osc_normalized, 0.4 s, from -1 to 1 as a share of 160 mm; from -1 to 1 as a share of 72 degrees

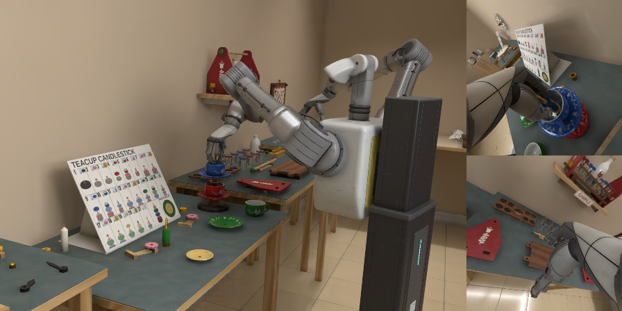R 502 -487 330, 0 0 -100, 100 0 0, 104, tips 9 -10 133, 25 112 135, 7 113 135, -11 113 131. L 651 -19 197, 0 0 -100, -8 -100 0, 20, tips 16 -33 135, 26 -69 137, 7 -68 136, -11 -43 71. Base. Camera -584 1363 570, 63 -76 -19, -76 -64 5

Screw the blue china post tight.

[-0.002, 0.002, 0.002, 0.000, 0.000, 0.000, -1.00, 0.000, 0.000, 0.000, 0.000, 0.000, 0.000, 0.000, 0.000, 0.000, 0.000, 0.000, 0.000, 0.001, 0.002, -0.014, 0.001, -0.008, -0.586, 0.99, 0.027, -0.215, -0.079, -0.013, 0.071, -0.041, -0.008, 0.071, -0.047, -0.001, 0.000, -0.015, 0.000, 0.000, 0.000]
